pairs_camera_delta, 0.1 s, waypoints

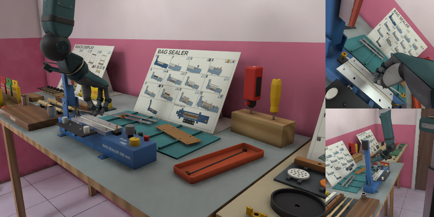R -203 8 883, 4 96 28, 68 -23 69, 0, tips 15 38 124, 24 52 126, 6 54 125. Base. Camera 1138, -1 -96 -26

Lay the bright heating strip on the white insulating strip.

position x=+1 y=+0 z=+0 rotation rx=-0.2 ry=+0.0 rz=+0.3 grip=+1 thumb thumb_x=+2 thumb_y=+6 thumb_z=-2 index index_x=-1 index_y=-4 index_z=-1 middle middle_x=+0 middle_y=-3 middle_z=-1 | base forward=+0 left=+0 turn_left=+0.0
